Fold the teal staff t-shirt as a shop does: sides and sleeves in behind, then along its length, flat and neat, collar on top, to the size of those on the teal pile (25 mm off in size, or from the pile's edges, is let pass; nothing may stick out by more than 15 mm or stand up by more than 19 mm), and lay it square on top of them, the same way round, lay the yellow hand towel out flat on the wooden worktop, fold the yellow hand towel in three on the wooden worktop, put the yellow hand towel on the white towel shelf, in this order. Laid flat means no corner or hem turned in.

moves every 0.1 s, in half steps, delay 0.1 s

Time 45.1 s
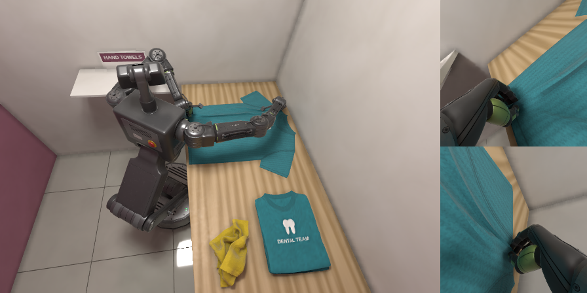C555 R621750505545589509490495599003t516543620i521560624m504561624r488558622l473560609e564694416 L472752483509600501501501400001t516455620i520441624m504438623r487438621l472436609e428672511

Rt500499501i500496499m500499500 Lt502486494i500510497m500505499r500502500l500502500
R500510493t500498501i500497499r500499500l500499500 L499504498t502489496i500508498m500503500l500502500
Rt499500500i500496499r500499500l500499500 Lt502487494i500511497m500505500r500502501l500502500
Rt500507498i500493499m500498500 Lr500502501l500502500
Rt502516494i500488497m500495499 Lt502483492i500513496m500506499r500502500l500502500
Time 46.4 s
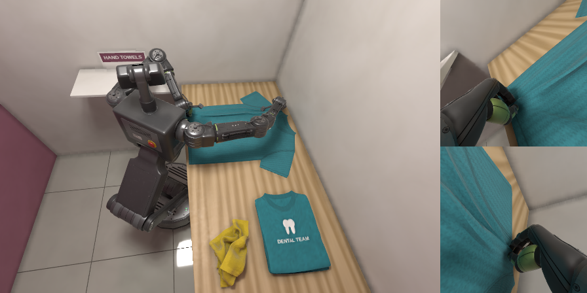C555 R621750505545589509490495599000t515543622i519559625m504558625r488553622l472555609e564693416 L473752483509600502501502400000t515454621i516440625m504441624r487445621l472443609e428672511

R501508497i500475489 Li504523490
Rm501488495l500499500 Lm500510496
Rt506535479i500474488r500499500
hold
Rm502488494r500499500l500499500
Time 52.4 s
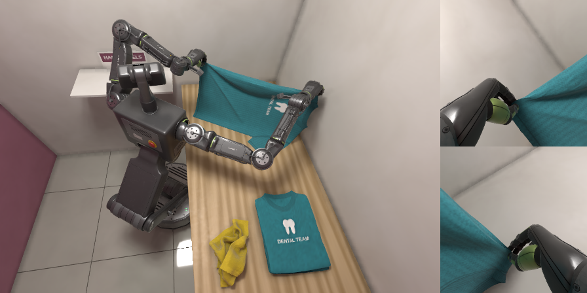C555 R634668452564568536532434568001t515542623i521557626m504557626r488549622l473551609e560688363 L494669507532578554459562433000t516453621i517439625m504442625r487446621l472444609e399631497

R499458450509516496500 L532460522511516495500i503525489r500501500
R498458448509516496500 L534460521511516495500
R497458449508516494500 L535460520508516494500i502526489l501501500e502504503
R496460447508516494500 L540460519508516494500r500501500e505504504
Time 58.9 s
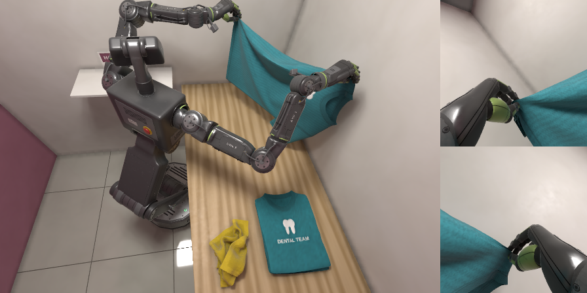C555 R632615413584552515545418534000t514542623i521557626m504557626r488549622l473551609e555664350 L531617521564561546447579469000t520451621i524438626m504449623r487448621l472447609e410614506

R490496538500494500500 L469496519502494499500e482496502 B501499485
R493496539500494500500 L468498517500494500500 B501499484
R494496545500492500500 L467498520500494500500 B501499484
R494498548500492500500 L469498521500492500500 B501499483
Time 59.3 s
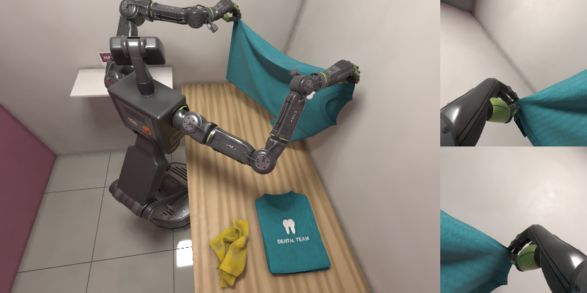C555 R632615413584553516545418535000t514542623i521557626m504557626r488549622l473551609e554661348 L531617521564561546447579469000t520451621i524438626m504449623r487448621l472447609e411613509

R491498547500494500500 L466498521500492500500 B501499482
R491496547499492498500 L464498522500492500500 B501499481
R491496550502492499500 L461496524500492500500e473496504 B501499481
R490496553502492499500 L461496524500492500500e472496502 B501499480
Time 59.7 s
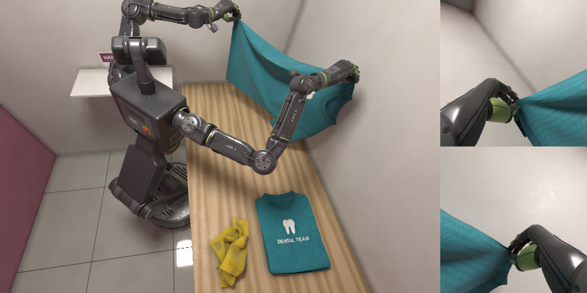C555 R632615413584552516545418535000t514542623i521557626m504557626r488549622l473551609e553659345 L530617521564561547447579469000t520451621i524438626m504449623r487448621l472447609e411614512

R491496554500492500500 L461496524500492500500e473498504 B501499479
R491498554500492500500 L459498525500492500500e475502505 B502498479
R491496557500490500500 L459498525500492500500e472500505 B502498479
R492498559500490500500 L460498527500490500500 B501499478
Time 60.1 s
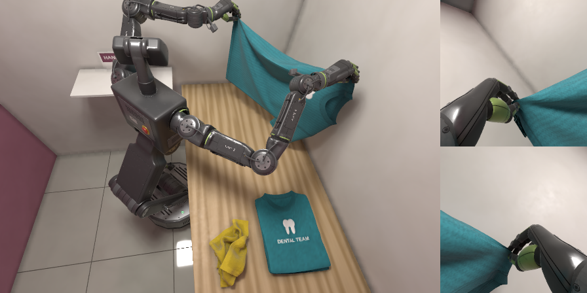C555 R632615413584553515545418535000t514542623i521557626m504557626r488549622l473551609e552656343 L530617521564561546447579469000t520451621i524438626m504449623r487448621l472447609e412614515

R490496560500490500500 L458498527500490500500 B501499477
R487496559500492500500 L453496527500490500500 B501498477
R488496561502490499500e512478528 L454496529500490500500 B501498477
R492498563502490499500 L457498529500490500500 B502499476
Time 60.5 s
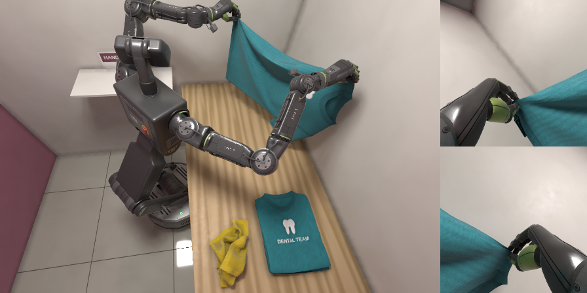C555 R632615413583553516545418535000t514542623i521557626m504557626r488549622l473551609e551652340 L530617521564561547447579468000t520451621i524438626m504449623r487448621l472447609e413615518

R490496563499490498500 L456498528500490500500e467502505 B502499476
R490498567499490498500 L454498532500490500500e465500505 B501498476
R489496566500490500500 L454498532500490500500e466504506 B501498475
R488496564500490500500 L453498527500490500500e466506506 B502498475
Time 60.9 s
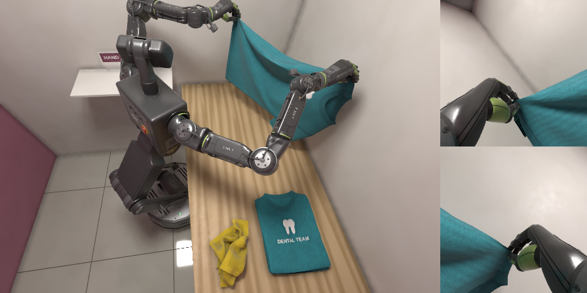C555 R632615413584552516545418535000t514542623i521557626m504557626r488549622l473551609e550648338 L530617521564561547447579469000t520451621i524438626m504449623r487448621l472447609e415616522

R489496566500490500500 L454498529500490500500e466506506 B502498475
R490498567502490499500 L454498532500490500500 B501498475
R490498567502490499500 L454498532500490500500 B501499475
R487496567500490500500 L453498530500490500500 B502499475
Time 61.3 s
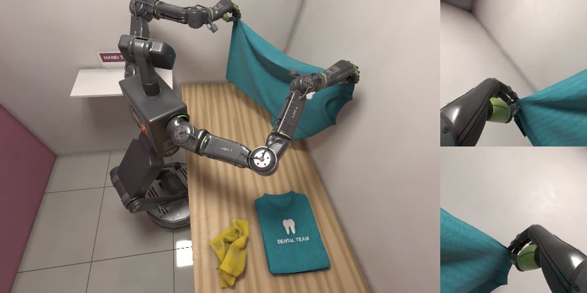C555 R632616413584552516545418535000t514542623i521557626m504557626r488549622l473551609e548646337 L530617521564561547447579469000t520451621i524438626m504449623r487448621l472447609e417618525

R487494567500490500500 L451498531500490500500 B502499475
R490498567500490500500 L454498532500490500500e465508505 B501498476
R491498564500490500500 L455496530500490500500e466506504 B501498476
R490496563502490499500 L454496529500490500500e467510505 B502498476
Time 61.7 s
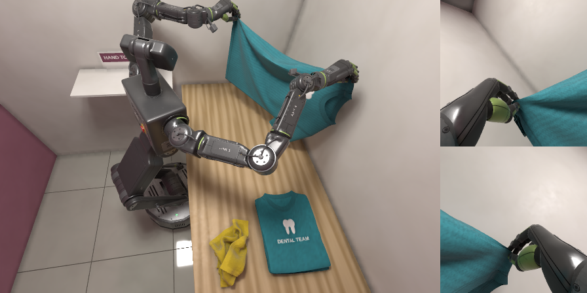C555 R631615414584553516545418535000t514542623i521557626m504557626r488549622l473551609e547643337 L530617521564561547448579469000t520451621i524438626m504449623r487448621l472447609e419620528

R490496563502490499500 L455498526500490500500 B502499475
R489498566499490498500 L457500529500490500500 B501499476
R491496564499490498500 L455498530500490500500 B501498476
R490496563500490500500e510486536 L454496529500490500500 B502498477
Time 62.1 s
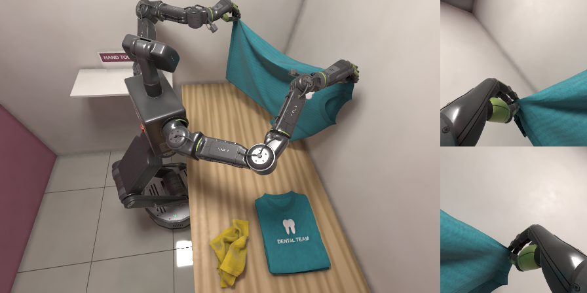C555 R631615414584552516544418535000t514542623i521557626m504557626r488549622l473551609e546642337 L530617521564561547448579469000t520451621i524438626m504449623r487448621l472447609e421623532

R491498557500490500500 L458496527500490500500 B502498477
R492498559500490500500 L460498527500490500500 B501499477
R492498559500492500500 L461498524500492500500 B501499478
R491496557502492499500 L459498525500492500500e471512503 B501499479
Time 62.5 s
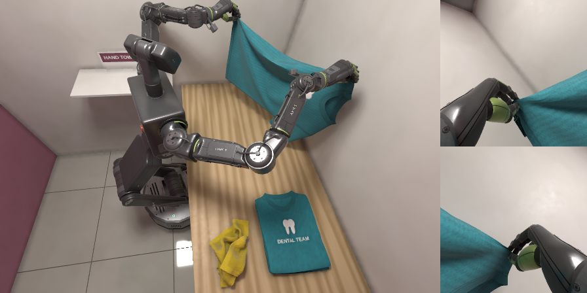C555 R632615414584553516545418536000t514542623i521557626m504557626r488549622l473551609e544640337 L530617521564561547448579469000t520451621i524438626m504449623r487448621l472447609e425627535

R490496556502492499500 L460498527500490500500 B501498479
R492496552500492500500 L463498523500490500500 B501498479
R492496549500492500500 L463498520500492500500 B502499480
R494500548500492500500e507490532 L466498521500492500500 B502499481
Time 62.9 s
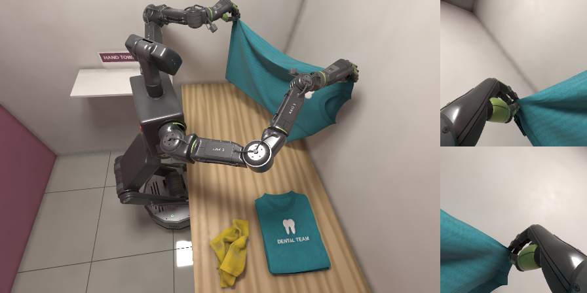C555 R631615414584552516545418535000t514542623i521557626m504557626r488549622l473551609e542639338 L529617521564561547448579468000t520451621i524438626m504449623r487448621l472447609e427631537

R493500551500492500500 L467498523500492500500 B501499481
R493496546500492500500 L466496521501494502500 B501499482
R490496543502492499500 L466496518500494500500 B501499483
R492496542502494499500 L470496516500494500500 B501499484
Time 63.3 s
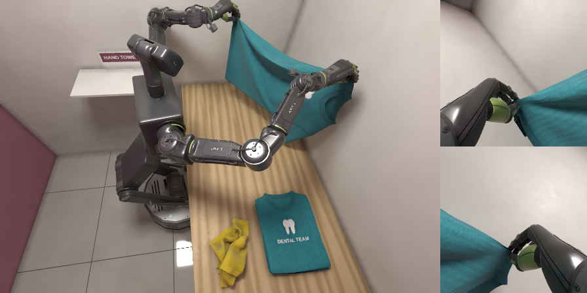C555 R631615414584552516545418535000t514542623i521557626m504557626r488549622l473551609e541638338 L529617522564561547447579469000t520451621i524438626m504449623r487448621l472447609e431635539

R494498538500494500500 L472498516500492500500 B501499484
R495498535500494500500 L472498516500494500500 B501499485
R495498535500494500500 L474498515500494500500 B501499486
R494498533 L476496514500494500500 B500499487
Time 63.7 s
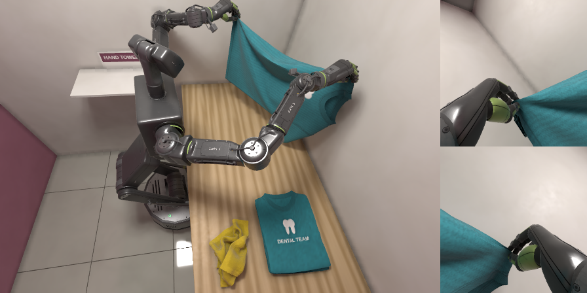C555 R632615414583553516545418535000t514542623i521557626m504557626r488549622l473551609e539637339 L530617522564561547448579468000t520451621i524438626m504449623r487448621l472447609e434638540

R493496529501496497500e502492521 L476496511500496500500 B500499488
R495496525502494499500e502492518 L478498510500496500500 B501499489
R494496523 L480498509500496500500 B501499490
R497500521500496500500 L484498508500496500500 B501499491
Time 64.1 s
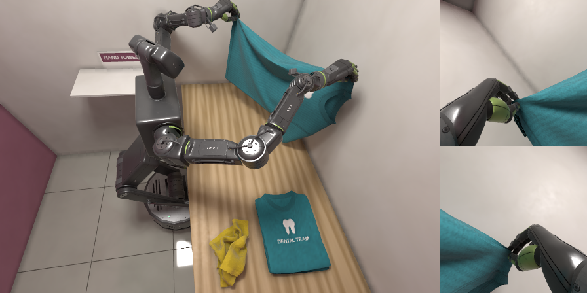C555 R631615414584552516545418535000t514542623i521557626m504557626r488549622l473551609e538636340 L529617522564561547447579468000t520451621i524438626m504449623r487448621l472447609e437641541

R498500518 L486498507500496500500 B500500492
R496496515500498500500 L485496506 B500500493
R493496515500498500500 L485496506502498499500 B500500493
R493494512 L488496503502498499500 B501499494
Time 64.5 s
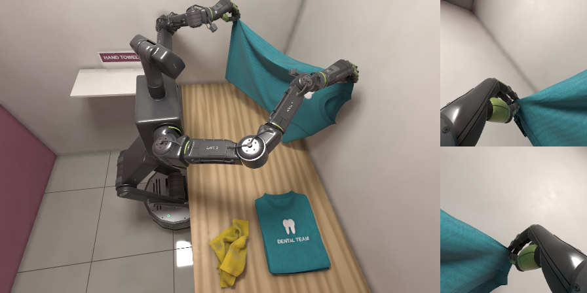C555 R631615414584552516545418535000t514542623i521557626m504557626r488549622l473551609e537636340 L529617522564561547448579468000t520451621i524438626m504449623r487448621l472447609e439643541

R497498507500498500500 L491496501500498500500 B501500496
R499500503500498500500 L494496499 B500500497
R498498501 L494498499
R496496501 B500500499
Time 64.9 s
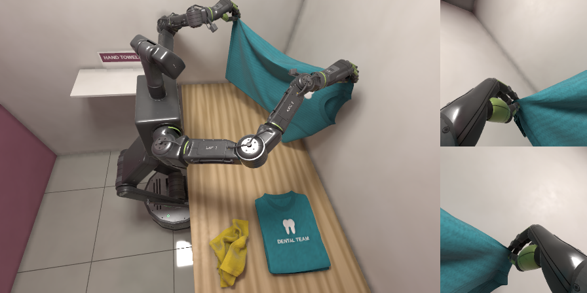C555 R631615414584553516545418535000t514542623i521557626m504557626r488549622l473551609e537636340 L529617522564561546448579468000t520451621i524438626m504449623r487448621l472447609e440644542

hold
hold
hold
hold
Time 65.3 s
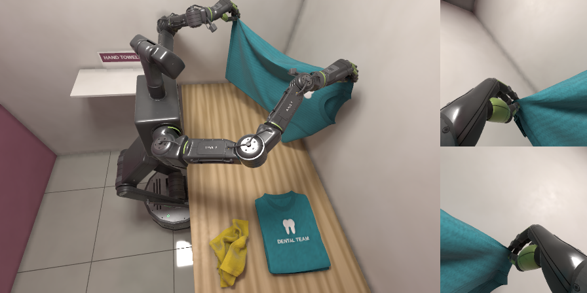C555 R631615414584552516545418535000t514542623i521557626m504557626r488549622l473551609e537636340 L529617522564561546448579468000t520451621i524438626m504449623r487448621l472447609e440644542

hold
R496496498
hold
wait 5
R500498493 L503496498
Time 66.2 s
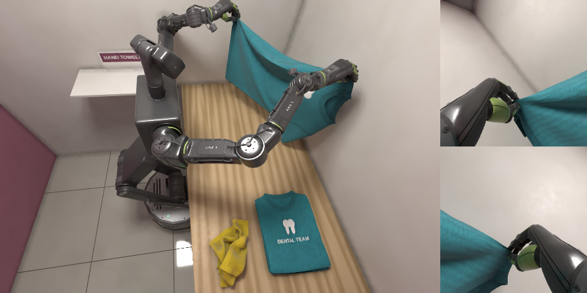C555 R631615415584552516545418535000t514542623i521557626m504557626r488549622l473551609e537636340 L529617522564561546448579468000t520451621i524438626m504449623r487448621l472447609e440644542

R502498489500502500500 L513496498503500501500
R506498481502504499500 L522496500504504499500e516504501
R509498477503506498500 L529494500503506498500e518506502
R511496473503508498500 L537496501502508496500e520506501
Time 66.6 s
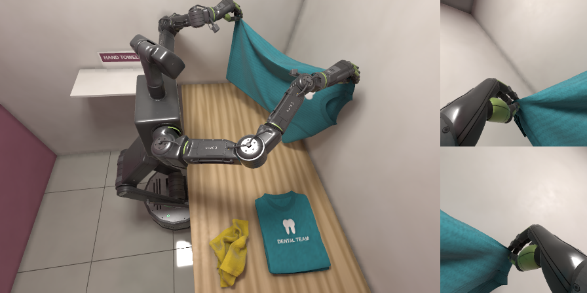C555 R633615412584552514545417533000t514542623i521557626m504557626r488549622l473551609e537637340 L534617522565560546447580471000t520451621i524438626m504449623r487448621l472447609e443644542

R511496470502508496500 L544494501504510495500
R513494467502510496500 L550494502504510495500
R514496464502512496500 L554494502504510495500
R514496464504512495500 L559496501504512495500
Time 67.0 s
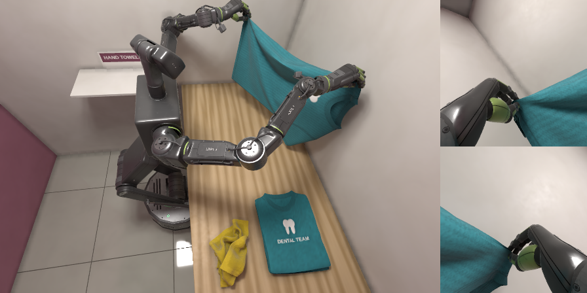C555 R636615405587549508545416529000t514542623i521557626m504557626r488549622l473551609e537638339 L546616523570557542448582477000t520451621i524438626m504448623r487448621l472447609e447644542

R513496462504512495500 L560496503502512496500
R511496463504512495500 L559496501502512496500
R510498464502512496500 L556496500504512495500e521490495
R508498466502512496500 L558496499504512495500e523488494
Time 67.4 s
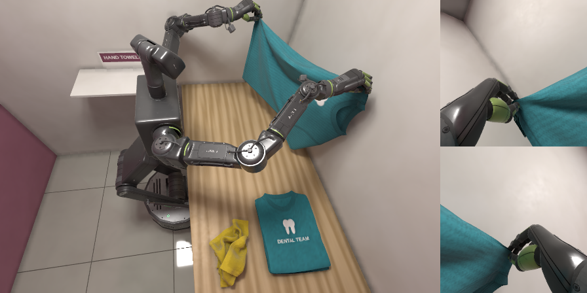C555 R640614397589546501545414522000t514542623i521557626m504557626r488549622l473551609e538640337 L560616524575554537448584483000t520451620i524438626m504448623r487448621l472447609e452642541

R508496466502512496500 L558494499504512495500e527490494
R508496466502512496500 L558496499502512496500e532492493
R506496467502512496500 L559498498501512494500e533492492
R505498468502512496500i499486495 L559498498501514494500
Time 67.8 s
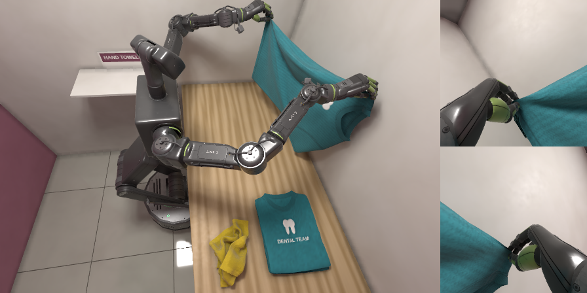C555 R642614390590544494544412517000t514542623i521557626m504557626r488549622l473551609e538641336 L574616524580551531449586489000t520451620i524438627m504448623r487448621l472447609e458640539

R503498469502512496500 L558498497502514496500
R503498469502512496500e499500498 L558496497504512495500
R500498468502512496500t503518493e502498499 L557496495502512496500
R500498468501514494500e499500498 L557498495501512494500
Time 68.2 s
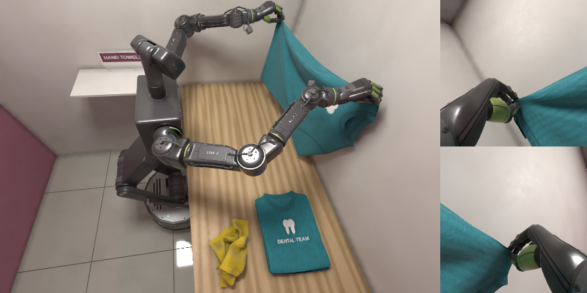C555 R643614383590541485543410511000t514543623i522556626m504552624r488549622l473551609e537642335 L589616523585548522451587496000t520451620i524438627m504448623r487448621l472447609e466638537

R499500470501514494500e503506501 L557498495501512494500
R500500471502512496500e503508501 L559500494502512496500
R500500471501512497500 L558496492502512496500
R497500471501512497500 L558500492502512496500
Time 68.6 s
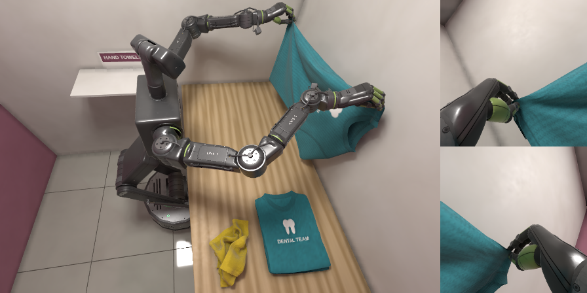C555 R643615376589539477541409506000t514544623i522556626m504552624r488549622l473551609e538643335 L603616522588546515453588502000t520451620i524438627m504448623r487448621l472447609e476638533

R496500473501512497500 L558500492501512494500
R495500475502514496500 L558500489499512496500
R495502475502514496500 L556500490501512497500
R494502477501512497500 L552500491501512497500
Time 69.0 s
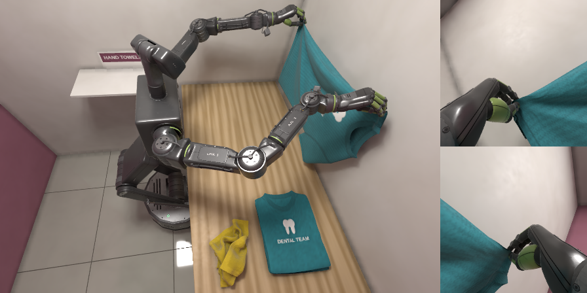C555 R643615372588537470539408502000t513544623i522556626m504552624r488549622l473551609e538644334 L615617520589544507456589506000t520451620i524438627m504448623r487448621l472447609e488637526

R494502480499510498500 L546500490501510497500
R493500483499508498500 L539500490501508497500
R494500485501508497500 L532498493501506497500
R495500489501506497500 L521498495501504497500
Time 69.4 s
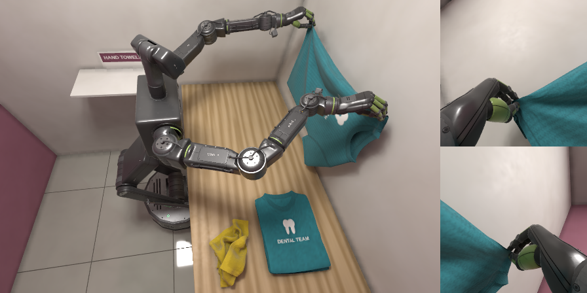C555 R642616368586536464538408499000t513544623i522556626m504552624r488549622l473551609e538644334 L625618518591542501458590509000t520451620i524438627m504448623r487448621l472447609e497635517

R495500493 L514498495499504498500
R495498496500502500500
hold
L494498499
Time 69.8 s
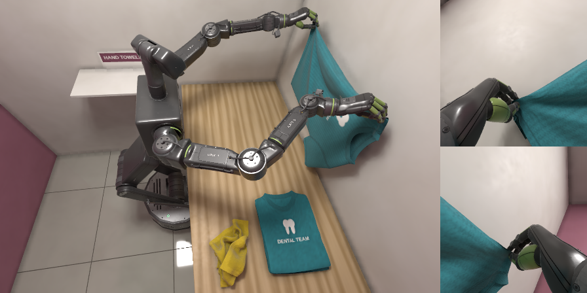C555 R642616367586535462538407499000t513544623i522556626m504552624r488549622l473551609e538645334 L627618518591542499458590509000t520451620i524438627m504448623r487448621l472447609e500635514

R497496499
hold
hold
hold
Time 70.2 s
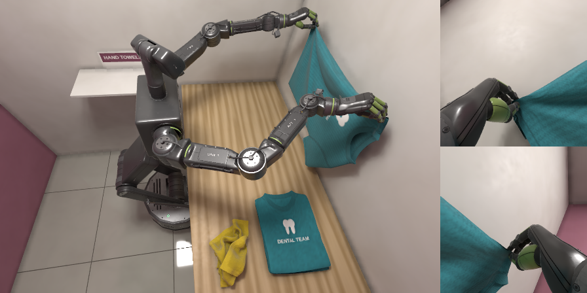C555 R642616367585535462538407499000t513544623i522556626m504552624r488549622l473551609e538645334 L627618518591542500458591509000t520451620i524438627m504448623r487448621l472447609e500635514

hold
hold
hold
hold
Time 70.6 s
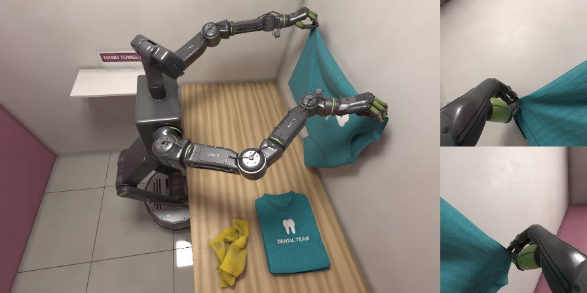C555 R642616367586535462538407499000t513544623i522556626m504552624r488549622l473551609e538645334 L627618518591542500458591509000t520451620i524438627m504448623r487448621l472447609e500635514

hold
hold
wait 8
R490500500 L492502498
R483502497 L486506497501500502500
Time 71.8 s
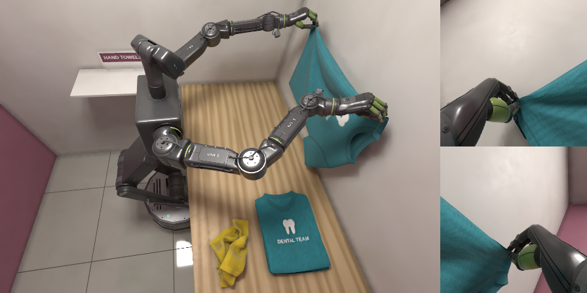C555 R641617367586535462538407499000t513544623i522556626m504552624r488549622l473551609e538645333 L627619518591542500458590509000t520451620i524438627m504448623r487448621l472447609e499635514

R476506497499502503500 L480510499501502502500
R469512497e494498485 L474510498501502502500
R460518498499502503500 L470518499499502503500
R456520496501502504500t504518492i498485494m500497499 L464520498501502504500
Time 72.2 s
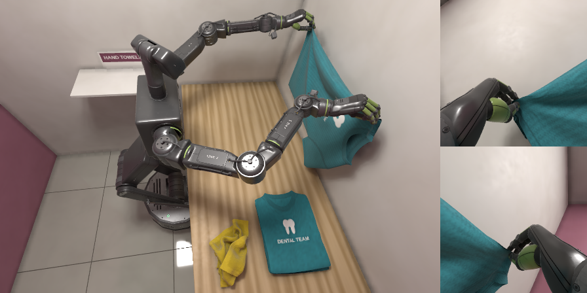C555 R634620367584537461540408499000t513544623i522556626m504552624r488549622l473551609e536645329 L622622518590544499456589510000t520451620i524438627m504448623r487448621l472447609e494637520

R453526498500502507500t505522490i498483493m500496499 L462526497499502506500
R450530498499502506500t505526487i498481492m500495498 L462528497499504506500
R449532496499504506500t506530484i497478490m500493497r500499500 L462534497499504506500
R452534497500504507500t507532481i496476489m501492496 L462534497500502507500
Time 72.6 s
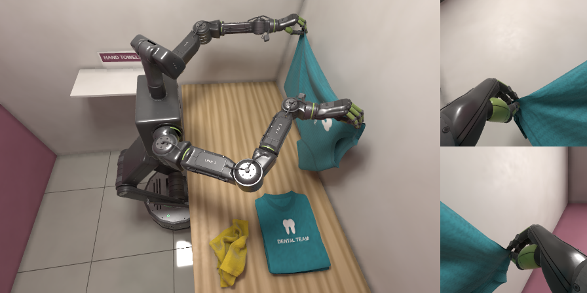C555 R625626367582540459543410498000t513548621i526554626m504552624r488549622l473551609e534648323 L615628518588547497454588510000t520451620i524438627m504448623r487448621l472447609e486640528

R453536498500502507500t507533479i493477488m501490495l500499500e492506481 L463536499500502507500
R454536497500502507500i495476488e491508480 L464536498499504506500
R456536496500502507500i497474487r500499500e493506486 L464538498500504507500
R456540496500502507500t510532479m501488494l500499500 L466540499500502507500
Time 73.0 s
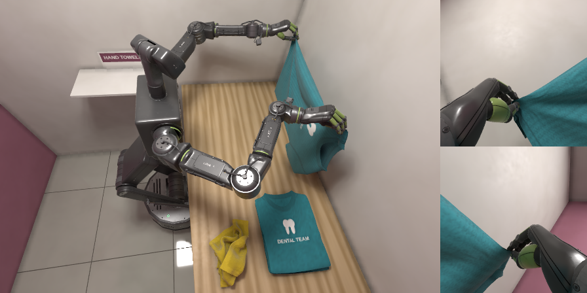C555 R615635366579544458548412498000t511549621i522555626m504553625r488548622l473550609e532649318 L607637518586552495449585511000t520451620i524438627m504448623r487448621l472447609e479644533

R457540498500502507500i497473487 L467540498500502507500
R459544497500502507500 L469544497500502507500
R462544497500502507500t510533479r500499500 L469544497500502507500
R462546497500502507500m500487493 L469544497500502507500
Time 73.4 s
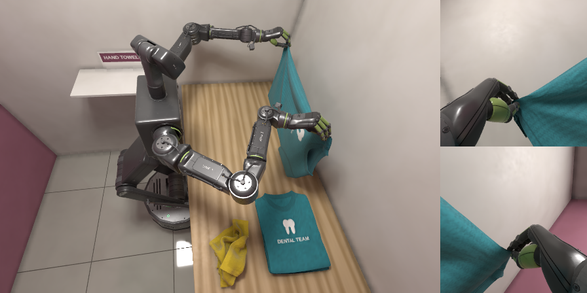C555 R605646366576549457553415497000t511549621i522555626m504554625r488547622l473549609e531653315 L599648518582556494444582512000t520451620i524438627m504448623r487448621l472447609e473648537

R462546497500502507500 L469546497500502507500
R462546497500502507500t509531481i497474488m501488494e497510492 L469546497500502507500
R466544496500502507500t509527484i497476489m504490495 L473544496500502507500
R472540498500502507500t509528483i497475488 L476540497499502506500
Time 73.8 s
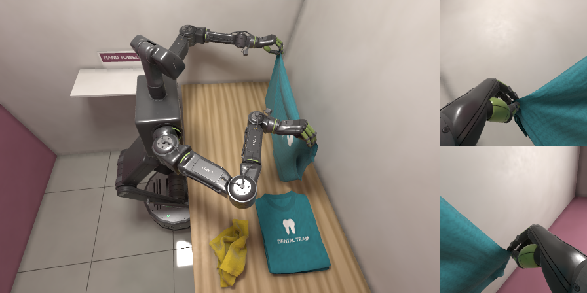C555 R598655366574552457556417497000t510550621i522555627m502552625r488547622l473549609e530656313 L594658517580560493441580512000t520451620i524438627m504448623r487448621l472447609e467653540

R476536497500502507500t509528484i497476489 L482536498499500506500
R482530498t507521490i497480492m501491496 L484528499499500506500
R486522497501500504500t506513495i497485494m500492497 L488520496
R491514497 L491514497501500502500
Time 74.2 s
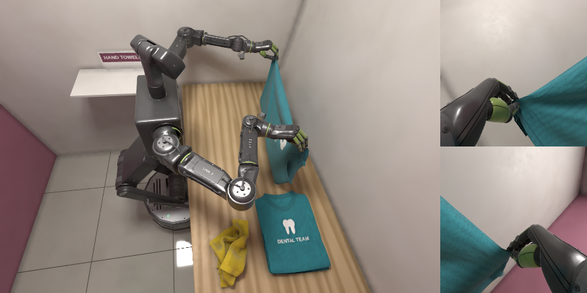C555 R594663366571555456559420496000t511549622i523555627m504554626r488547622l473549609e530659313 L591665517577563492438578512000t520451620i524438627m504448623r487448621l472447609e465656541

R493504497i497484494 L494506499501500502500
R496500498
hold
Rt507514494
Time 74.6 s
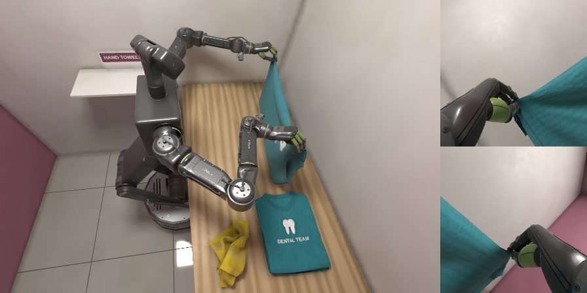C555 R594664366571555456560420496000t510549622i521555627m503554627r488547622l473549609e530659313 L590666517577564493437577512000t520451620i524438627m504448623r487448621l472447609e464656542

hold
hold
R498498497 L498496497e503488498
R498500494 L497496495e502490499
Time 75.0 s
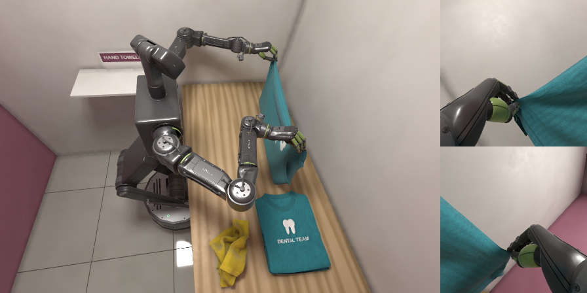C555 R594664366571555456560420496000t510549622i521555627m503554627r488547622l473549609e530659313 L590666517577564493437577512000t520451620i524438627m504448623r487448621l472447609e464655541

Le500500500
R498498497
hold
hold
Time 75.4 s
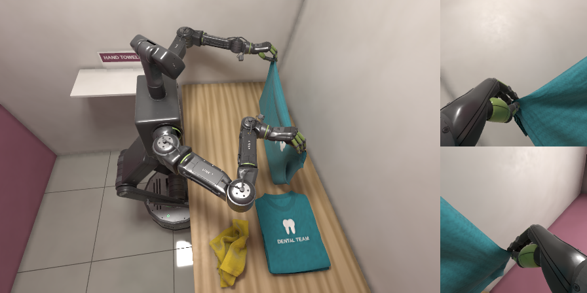C555 R594664366571555456560420496000t510549622i521555627m503554627r488547622l473549609e530659312 L590666517577564493437577512000t520451620i524438627m504448623r487448621l472447609e464656541

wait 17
R493506497498502501500 L493502497
R486514497 L486510497499500503500
R477522499499500503500 L478522496
R472530498501500504500 L474528494499500503500
